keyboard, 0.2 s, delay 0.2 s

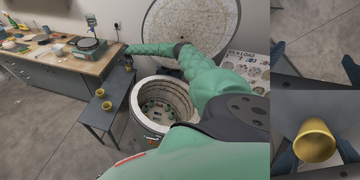R -55 694 898, 12 98 12, -71 0 71, 71. L -862 214 36, 0 100 0, -87 0 -50, 110. Base. Head -30 50. Camera 1266, 0 77 64, 100 -1 0

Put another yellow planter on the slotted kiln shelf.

R> d4 r20 s5 x6
